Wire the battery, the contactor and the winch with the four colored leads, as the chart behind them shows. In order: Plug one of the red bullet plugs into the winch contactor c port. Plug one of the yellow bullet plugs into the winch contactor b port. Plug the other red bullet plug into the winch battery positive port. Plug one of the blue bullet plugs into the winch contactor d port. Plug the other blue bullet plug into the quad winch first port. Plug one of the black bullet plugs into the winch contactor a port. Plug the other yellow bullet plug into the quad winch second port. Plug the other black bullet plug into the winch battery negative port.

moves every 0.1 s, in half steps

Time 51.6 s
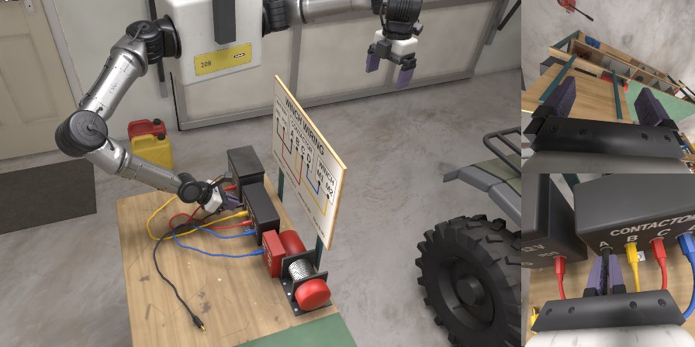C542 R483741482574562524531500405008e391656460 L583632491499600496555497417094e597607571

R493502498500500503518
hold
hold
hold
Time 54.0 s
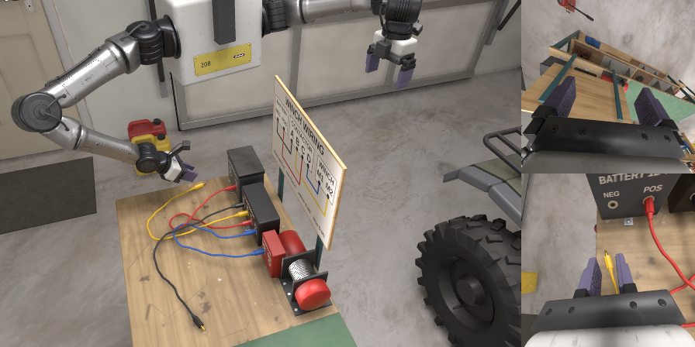C542 R447736512567566533544501410026e359650474 L583632491499600496555497417094e597607570

R500522503500492500500
R499544508497482500500
R502556509497482500500
R501558507500486500500
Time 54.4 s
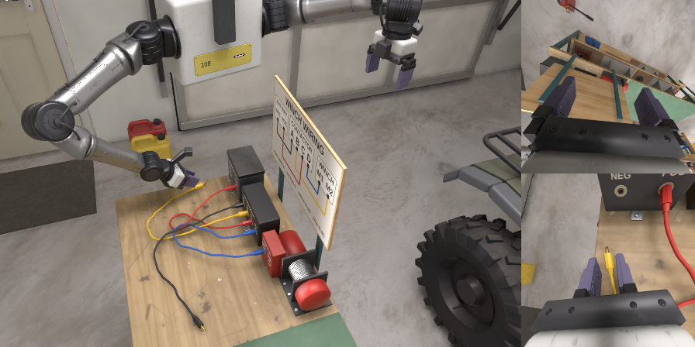C542 R447744513564566539552500415026e367654469 L583632491499600496555497417094e597607570

R498550504
R499536498
R497520500
hold
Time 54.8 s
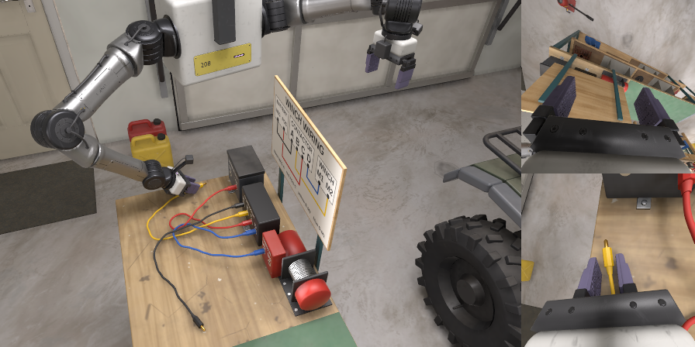C542 R446752514563566541555500416026e372659468 L583632491499600496555497417094e597607570

hold
hold
R502500499500500500474
hold
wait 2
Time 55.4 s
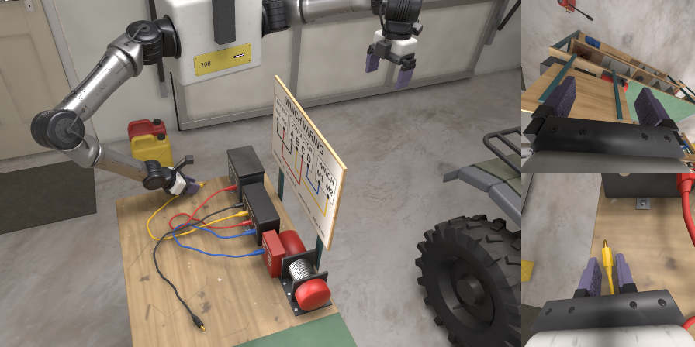C542 R447752513563566541555500416026e372659468 L583632491499600496555497417094e597607570

hold
hold
R500500500
hold
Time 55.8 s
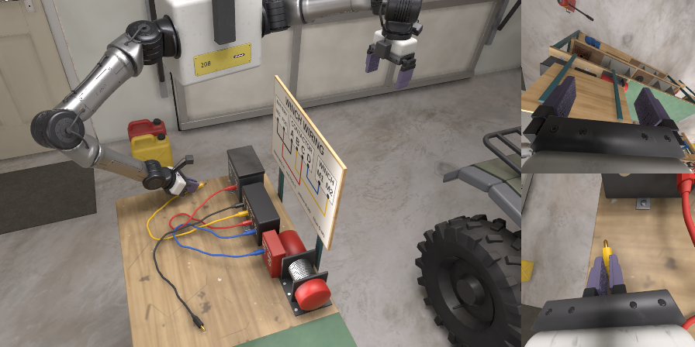C542 R446752513563566541555500416008e372659468 L583632491499600496555497417094e597607570

R501496502
R504472499498504501500
R513444494497510503500
R526424481497520505500
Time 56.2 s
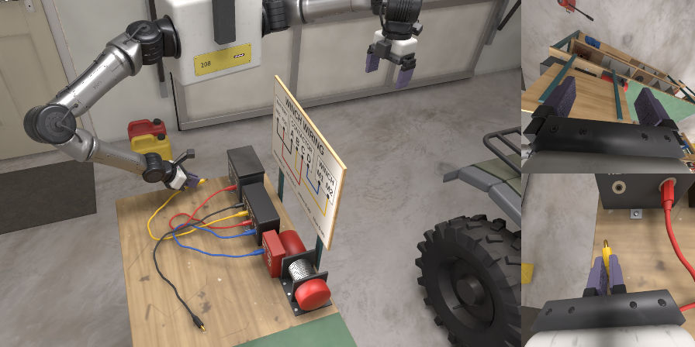C542 R449744512564568537550500414008e367656470 L583632491499600496555497417094e597607570

R537418466498528504500
R542438438498528504500
R547466413498522504500
R549486403498512501500
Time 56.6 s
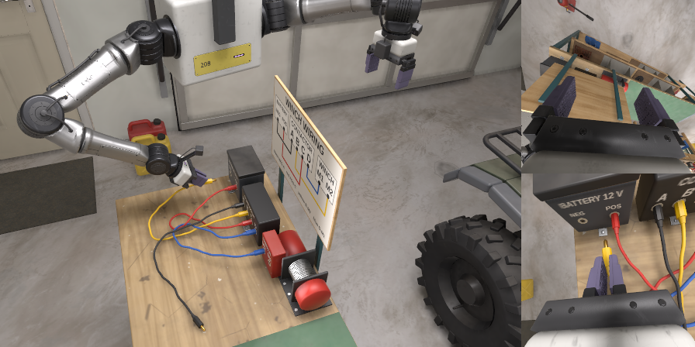C542 R458732498567570524534500406008e361653474 L583632491499600496555497417094e597607570

R547496407500504500500e566456448
R536500419500502500500e573450450
R528500431498502501500e531488481
R522500442e497524505
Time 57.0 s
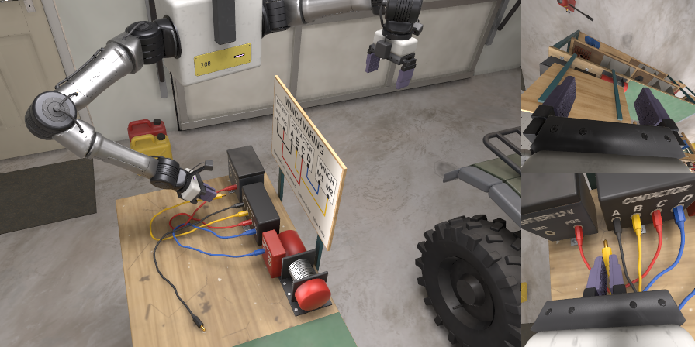C542 R466732481567571523533500406008e373646465 L583632491499600496555497417094e597607570

R521502445
R533500425
R544498407
R546498400500500497500
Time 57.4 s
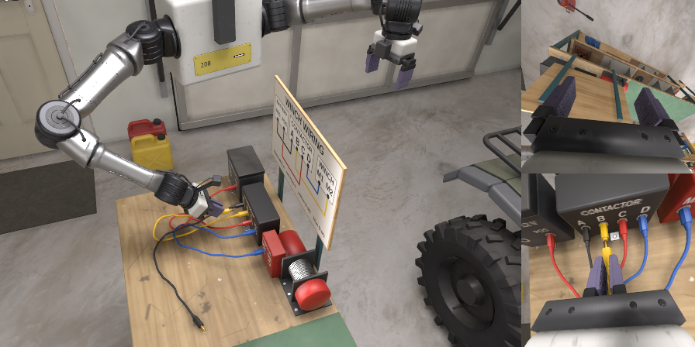C542 R473732467567571523533500406008e375653465 L583632491499600496555497417094e597607570

R546500400500500494500
R546500400500500494500
R546500400500500494500
R546500400502502496500
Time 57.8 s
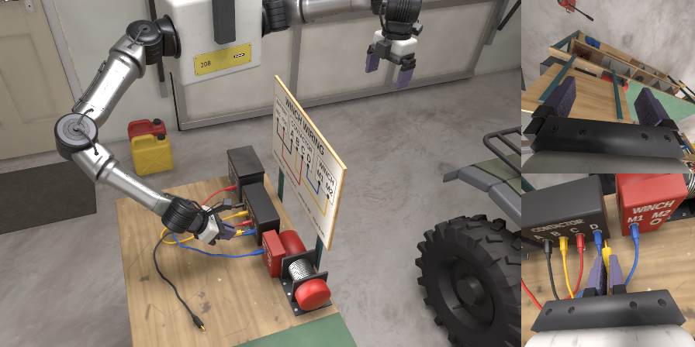C542 R484732442570567525533500406008e385661463 L583632491499600496555497417094e597607570

R546504403500502497500e576526485
R549520413e589530487
R550534429499500498500e595538495
R542544456
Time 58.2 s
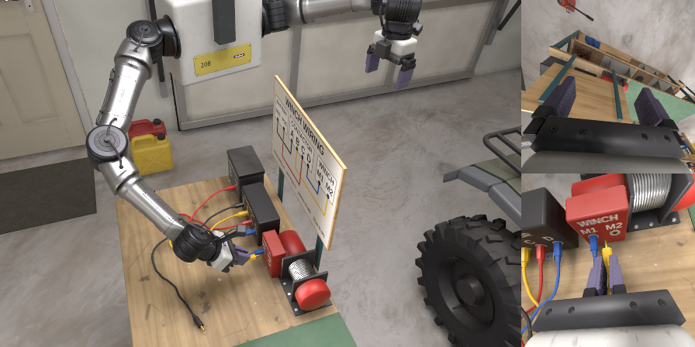C542 R493736426571566525533500406008e404669461 L583632491499600496555497417094e597607570

R529540475
R512526490
R503508497
hold
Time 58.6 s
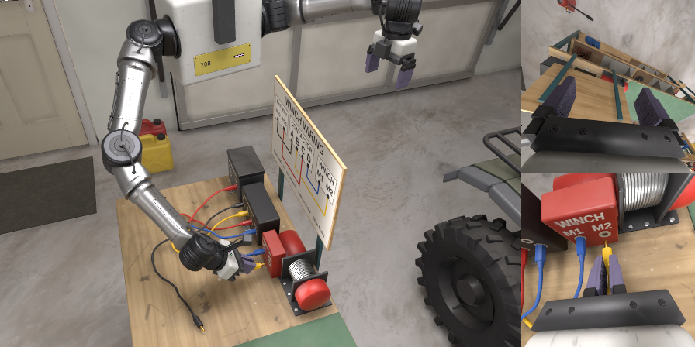C542 R497741423571566524533500406008e412673462 L583632491499600496555497417094e597607570

hold
R511502504
R522502507
R529500509
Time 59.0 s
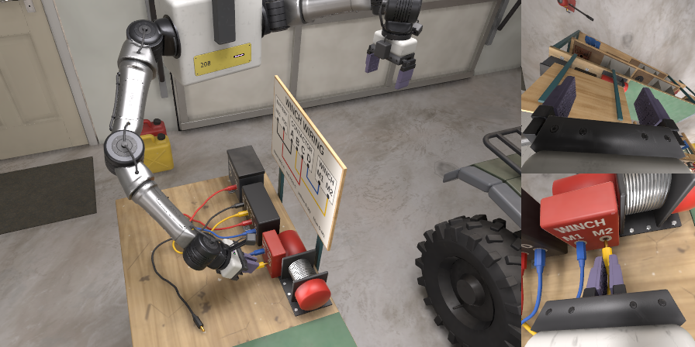C542 R500742424571566525533500406008e413673462 L583632491499600496555497417094e597607570

R528498508
R528496508502500499500
R532494510502500496500
R529494509
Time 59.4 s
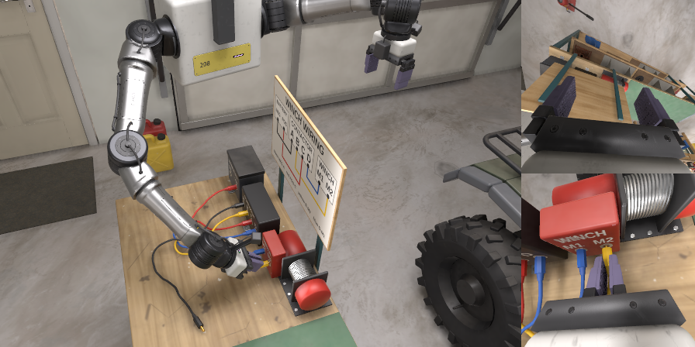C542 R502741425570567524533500405008e416673462 L582632491499600496555497416094e597607570

R530494511500500494500
R529498509
R519504507
R508504503
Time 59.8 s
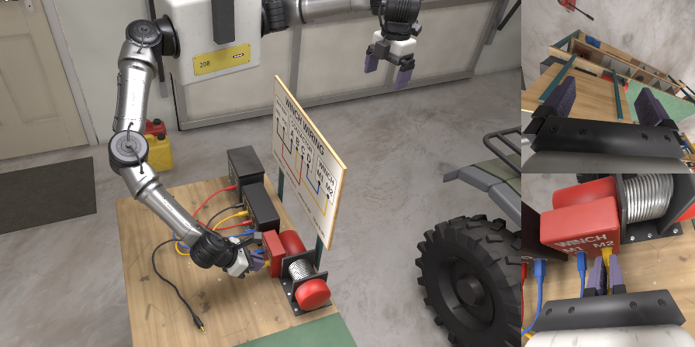C542 R503741425571566524533500405008e417674462 L582632491499600496555497417094e597607570

R496502498502500499500
R493502498500500500500
hold
hold
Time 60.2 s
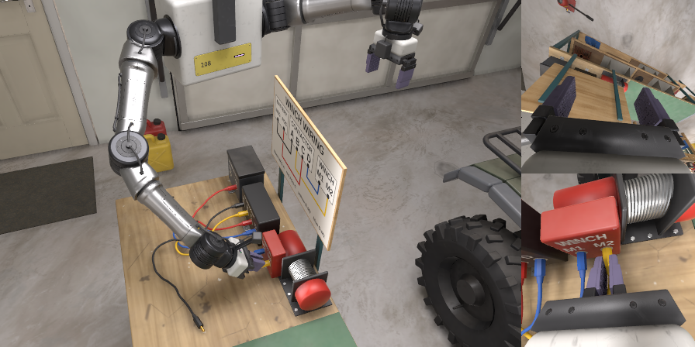C542 R503741425572565525533500406008e416674462 L583632491499600496555497417094e597607571

R496502498501500502518
hold
hold
hold
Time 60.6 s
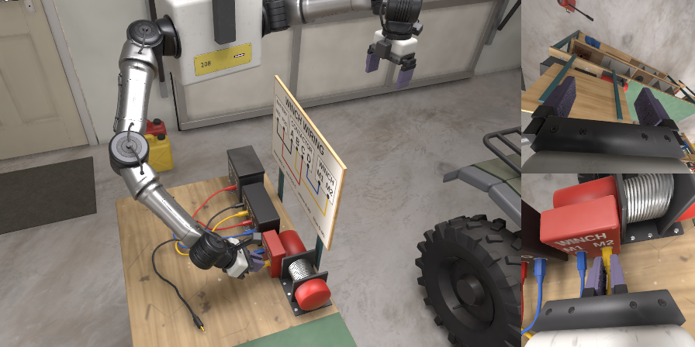C542 R503742425571565525533500406011e416674462 L583632491499600496555497417094e597607570

R496502498498500501500
hold
R500496500
R486476493
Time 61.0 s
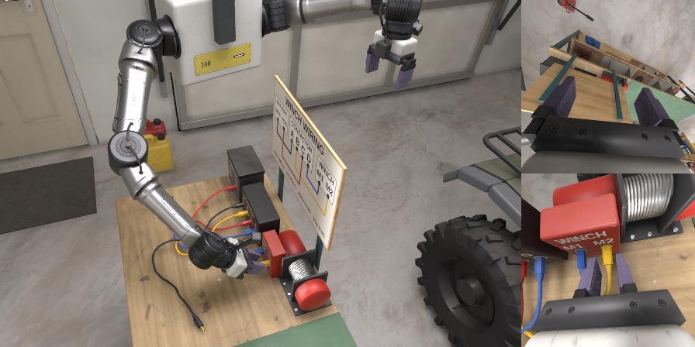C542 R502741425571566525533500406026e416674462 L583632491499600496555497417094e597607570

R469458485500502500500
R451460468500510500500
R445474460500520500500
R451488461500528500500
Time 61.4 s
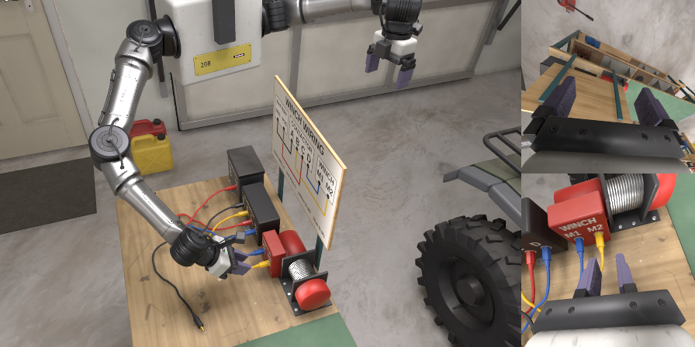C542 R493734419573566519525500403026e406669461 L583632491499600496555497417094e597607570

R460496466500534500500
R466500469499536498500e459484501
R467500470499536498500
R470498471500536500500
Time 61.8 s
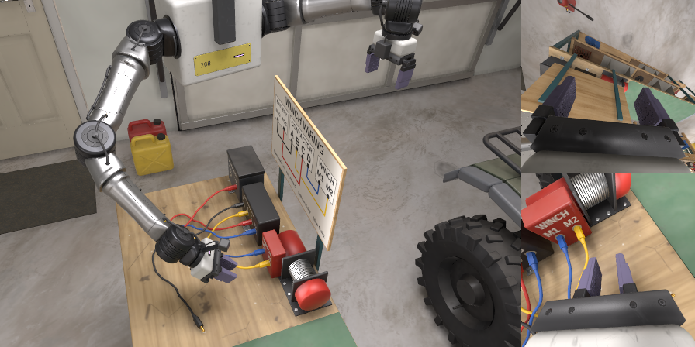C542 R485733412576565499499499400026e397665461 L583632491499600496555497417094e597607570

R469500473500536500500
R471500475499536498500
R471500475499536498500
R471500472500536500500
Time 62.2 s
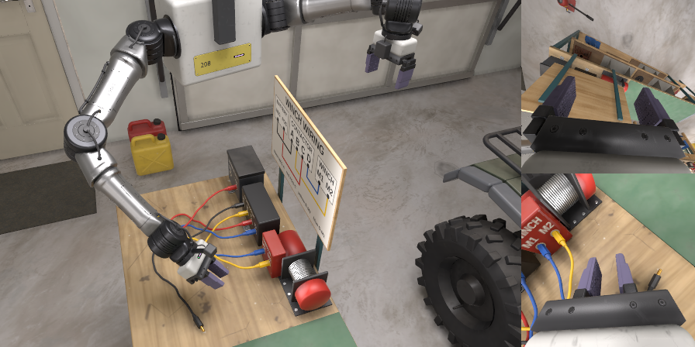C542 R478734405572565476469499405026e391661461 L583632491499600496555497417094e597607570

R472498474500536500500
R472498474500534500500
R469500473500534500500
R469500473500536500500
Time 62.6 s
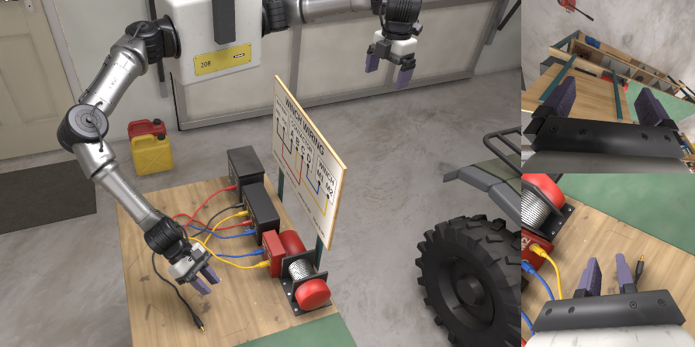C542 R472733399563565458445500417026e393651458 L583632491499600496555497417094e597607570

R465500472500536500500
R463502469500536500500
R460506468500536500500e522480495
R458510470498534501500e512494498
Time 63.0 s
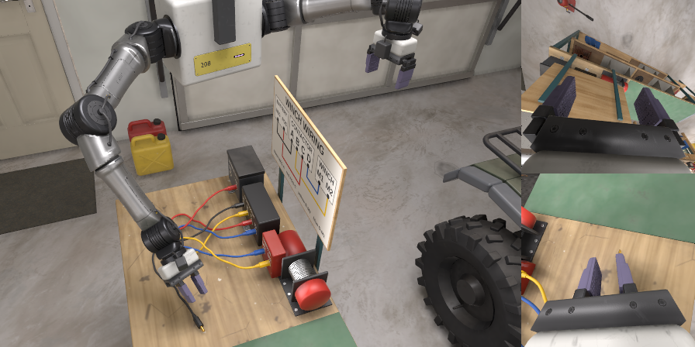C542 R463734393550564442424500435026e400643456 L583632491499600496555497417094e597607570

R460516471498528501500e510504499
R476510481500516500500e507504499
R492504494500506500500e504502499
hold
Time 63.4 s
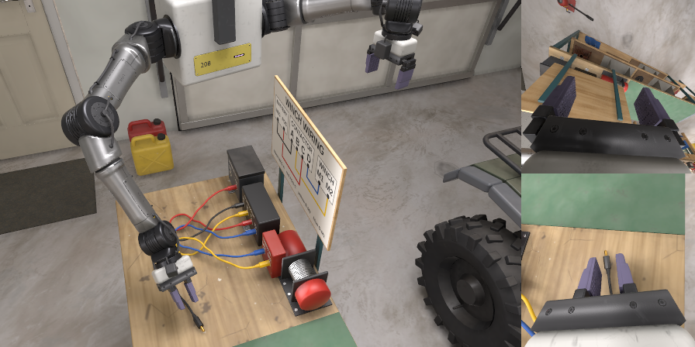C542 R459736389544564437418500443026e401644456 L583632491499600496555497417094e597607570

R501500502
hold
hold
R507522502500498500500e500526503
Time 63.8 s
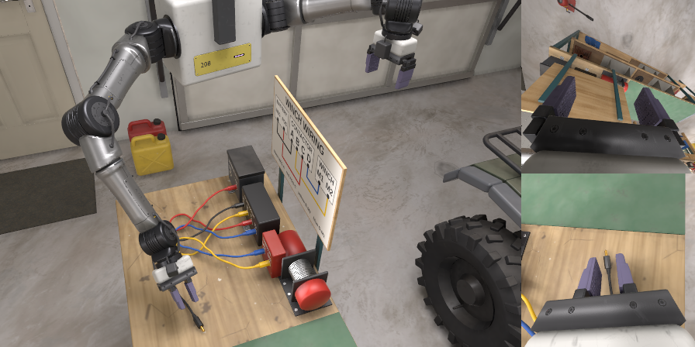C542 R459736389544564437418500443026e401644456 L583632491499600496555497417094e597607570

R513544502e498554507
R512558505501498502500e501566510
R508558503
R504548502
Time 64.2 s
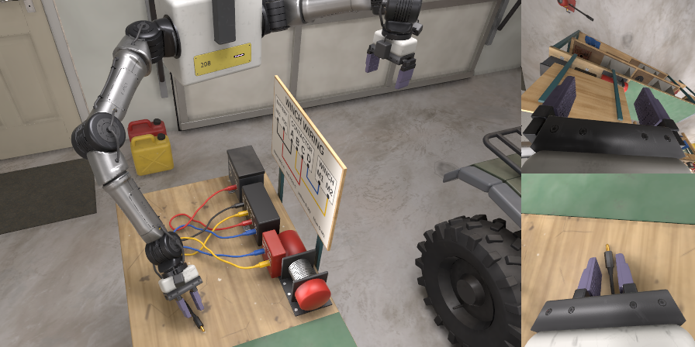C542 R461747390544565438419499442026e402656457 L583632491499600496555497417094e597607570

R501536502
R500520500
hold
hold
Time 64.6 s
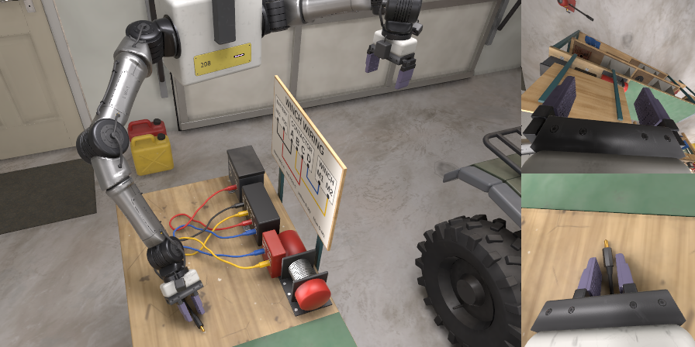C542 R461752390544565438419499442026e403661459 L583632491499600496555497417094e597607570

hold
R500500500500500500474
hold
hold
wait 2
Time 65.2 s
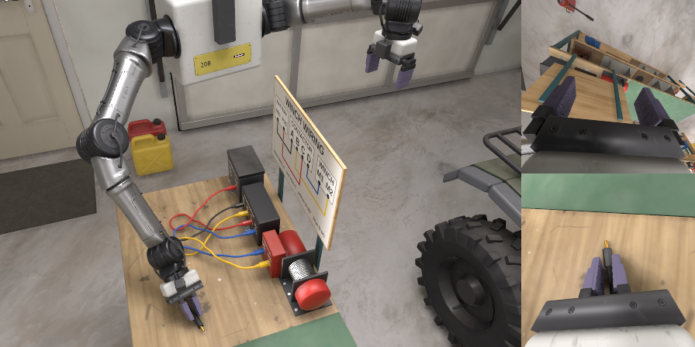C542 R461752390544565438419499442011e403661459 L583632491499600496555497417094e597607570

hold
hold
hold
R500494503
R501472504
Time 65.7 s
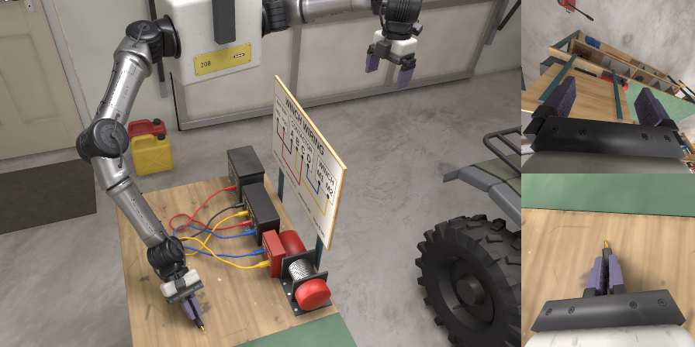C542 R462751390544565438419499442008e403661458 L583632491499600496555497417094e597607570

R500444506
R498424520500498500500e456434495
R499418543502494499500e440436501
R500438574502486499500e424460512
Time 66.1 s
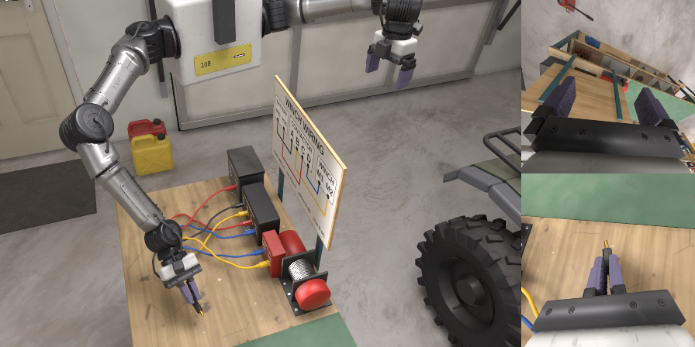C542 R461739394545565438419500441008e395648457 L583632491499600496555497417094e597607570

R504464594500478500500e419490522
R503486605500472500500e427508525
R503496608500466500500e437504525
R503500605500464500500
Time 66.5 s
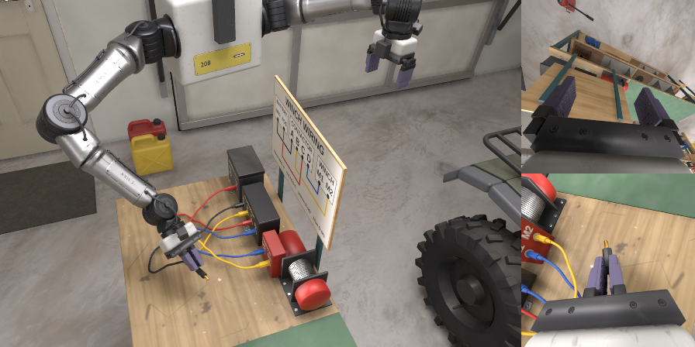C542 R462732414554565447430500428008e379647462 L583632491499600496555497417094e597607570

R500502602502464499500
R501502597502464499500
R503502592500464500500
R501502591500464500500
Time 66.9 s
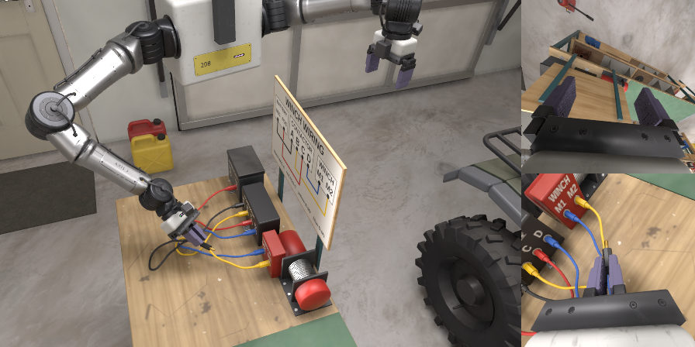C542 R462731436567565463452500412008e371647466 L583632491499600496555497417094e597607570

R499502591502464499500
R500502589502464499500
R500500587500464500500
R500500589501464502500
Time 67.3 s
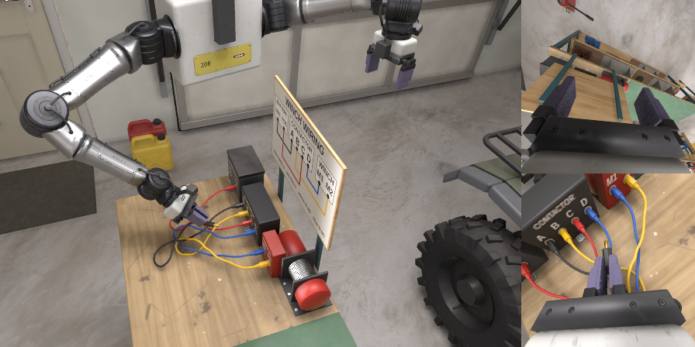C542 R462732458575564485480500402008e367647469 L583632491499600496555497417094e597607570

R500500592501464502500
R500500595500464500500
R499500598500464500500
R498500602502466499500
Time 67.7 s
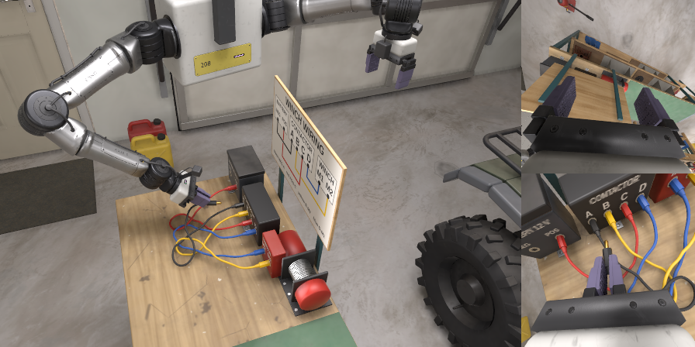C542 R462732479576565505507500400008e367647468 L583632491499600496555497417094e597607570

R497500608502468499500
R498502612501470502500
R500506608501474502500
R507520597500482500500
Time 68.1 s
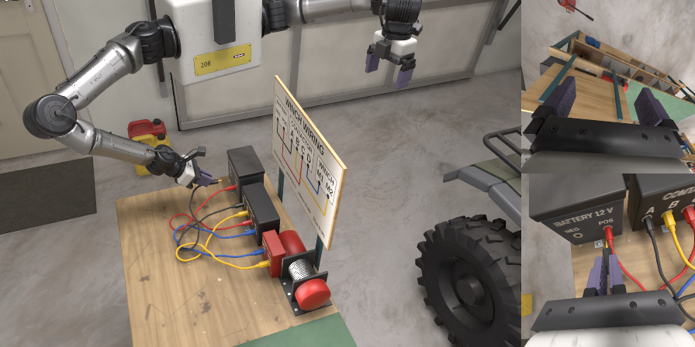C542 R462732502573565522529500404008e373648465 L583632491499600496555497417094e597607570

R510536586e530566498
R514540562e518572508
R511538538e512558511
R507522515e508532506
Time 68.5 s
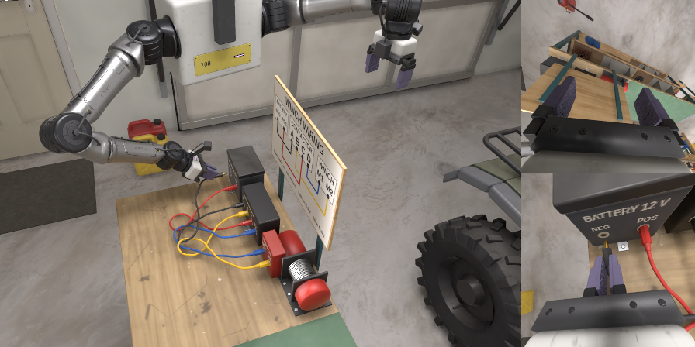C542 R464740516572565525532500405008e378662466 L583632491499600496555497417094e597607570

R502508506
hold
R499500498
hold
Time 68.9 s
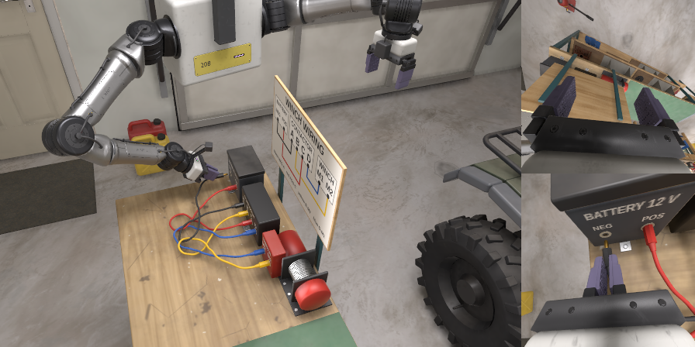C542 R465741517572565525532500405008e378663466 L583632491499600496555497417094e597607570

R502500499
R508500503502498499500
R519502507
R525502508
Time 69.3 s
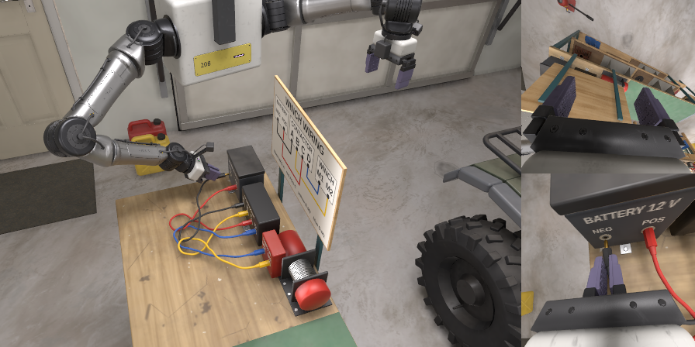C542 R466741517572564526533500406008e380664465 L583632491499600496555497417094e597607570

R526498509
R525496508502500499500
R528494511502500496500
R526494509
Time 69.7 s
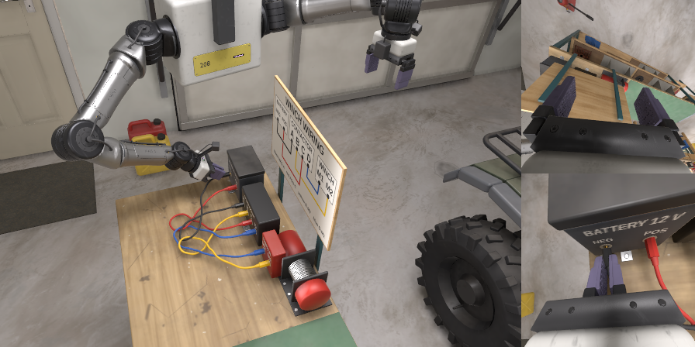C542 R470741518572564526533501406008e386665464 L582632491499600496555497416094e597607570

R528494511
R523500509
R518502506
R505502503
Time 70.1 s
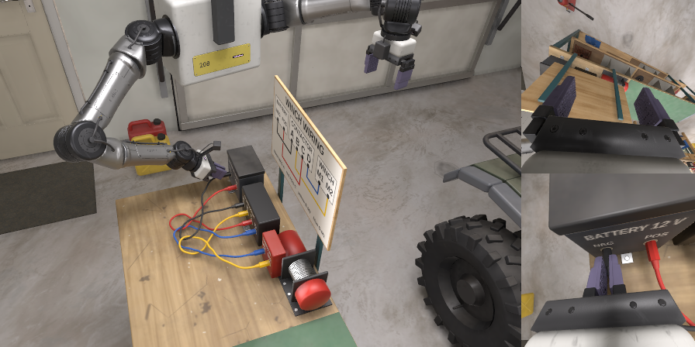C542 R471741519572564526533501406008e387665464 L582632491499600496555497417094e597607570

R493502498500500497500
R492502497
hold
hold
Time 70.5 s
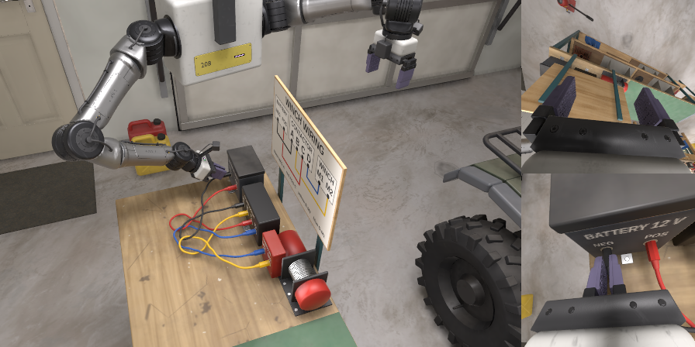C542 R471741519573563526533500406008e384666465 L583632491499600496555497417094e597607571

R493500498500500503519
hold
hold
hold
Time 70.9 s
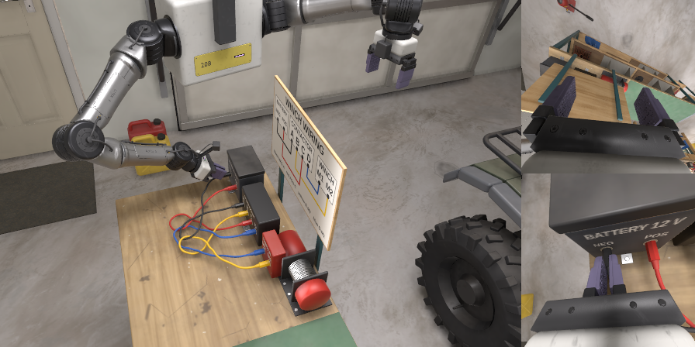C542 R471741519573563526533500406009e385665464 L583632491499600496555497417094e597607570

hold
hold
hold
hold
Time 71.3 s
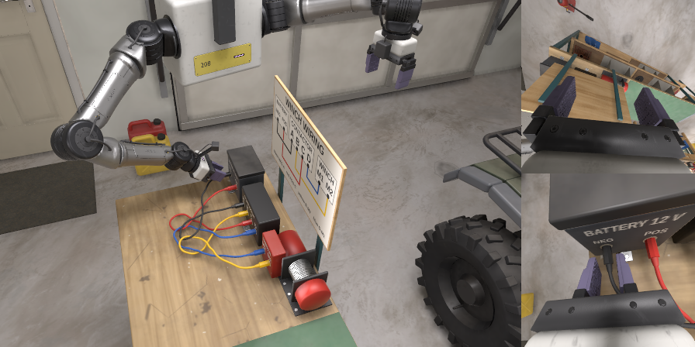C542 R470741518573564526533501406027e384665464 L583632491499600496555497417094e597607570

R493490495
R481470487
R475454471
R477446449
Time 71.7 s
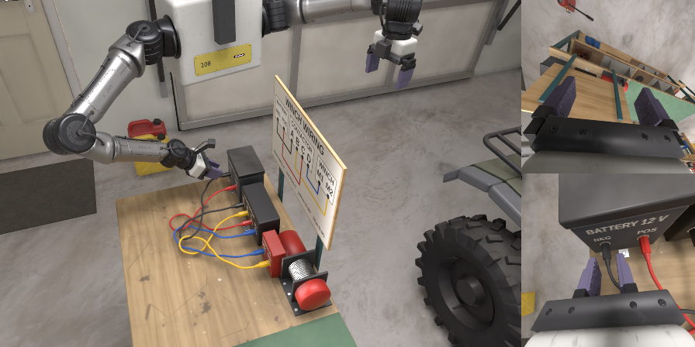C542 R467736515573564526533500406027e380658464 L583632491499600496555497417094e597607570

R484448429
R491454418
R496460412
R496462409
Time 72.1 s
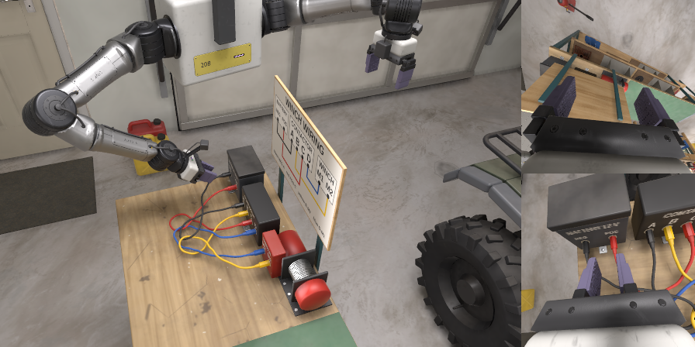C542 R464725498573564526533500406027e373642465 L583632491499600496555497417094e597607570

R498464412
R499466419e484468509
R500472432e482482510
R497480447e490484506
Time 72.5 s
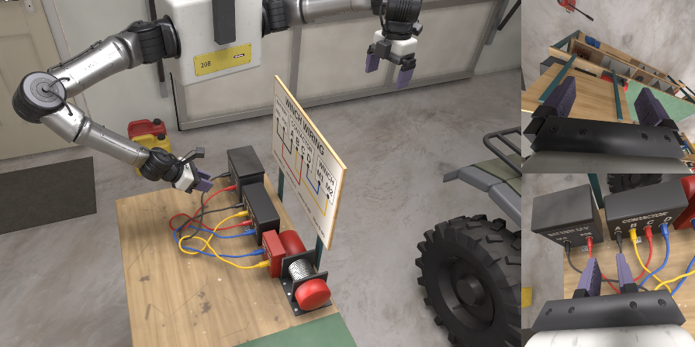C542 R464718481572564526533501406027e369634466 L583632491499600496555497417094e597607570

R498486467e497488503
R501494486e500494500
hold
hold
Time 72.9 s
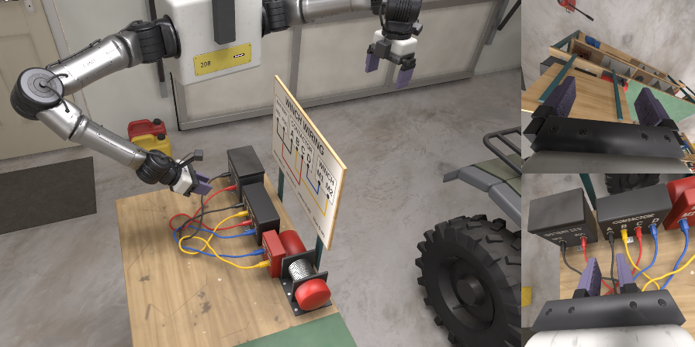C542 R463716476572564526533501406027e369632467 L583632491499600496555497417094e597607570

hold
hold
hold
hold
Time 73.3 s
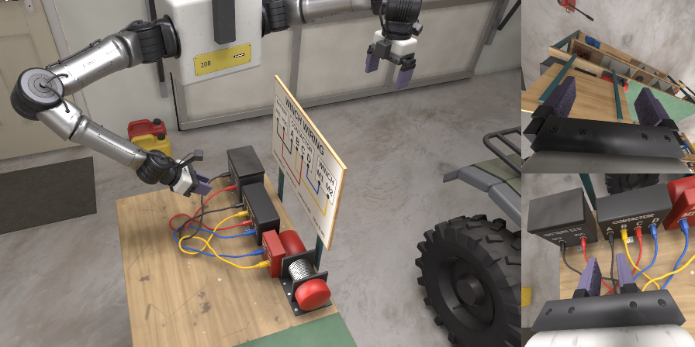C542 R463716476572564526533501406027e369632467 L583632491499600496555497417094e597607570

hold
hold
hold
